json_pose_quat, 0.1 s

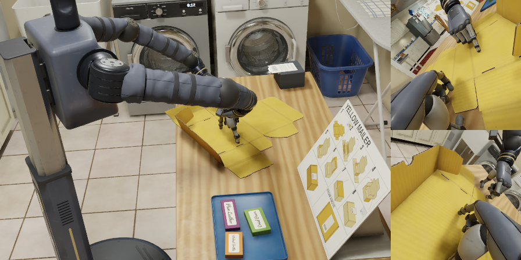R 556 -40 13, 0 1 -100, 3 100 1, 73, tips 15 -14 121, 15 104 124, 6 43 74, -10 40 66, -21 39 60. L 630 170 15, 6 -20 -98, -28 94 -21, 33, tips 15 -13 109, 15 -80 111, 6 -43 74, -10 -40 66, -21 -39 60. Base. Camera -311 -1394 1084, 40 74 -55, 86 -51 -7
{"right": {"position": [0.556, -0.040, 0.013], "rotation": [0.001, 0.013, 1.000, 0.005], "gripper": 0.073, "thumb": [0.015, -0.014, 0.121], "index": [0.015, 0.104, 0.124], "middle": [0.006, 0.043, 0.074], "ring": [-0.010, 0.040, 0.066], "little": [-0.021, 0.039, 0.060]}, "left": {"position": [0.630, 0.170, 0.015], "rotation": [0.016, -0.144, 0.984, -0.105], "gripper": 0.033, "thumb": [0.015, -0.013, 0.109], "index": [0.015, -0.080, 0.111], "middle": [0.006, -0.043, 0.074], "ring": [-0.010, -0.040, 0.066], "little": [-0.021, -0.039, 0.060]}, "base": [0.000, 0.000, 0.000]}

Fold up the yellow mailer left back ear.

{"right": {"position": [0.554, -0.043, -0.002], "rotation": [-0.001, 0.012, 1.000, 0.000], "gripper": 0.058, "thumb": [0.012, -0.007, 0.122], "index": [0.016, 0.091, 0.127], "middle": [0.006, 0.043, 0.075], "ring": [-0.010, 0.040, 0.067]}, "left": {"position": [0.632, 0.167, 0.004], "rotation": [0.014, -0.143, 0.984, -0.102], "index": [0.015, -0.080, 0.110]}}
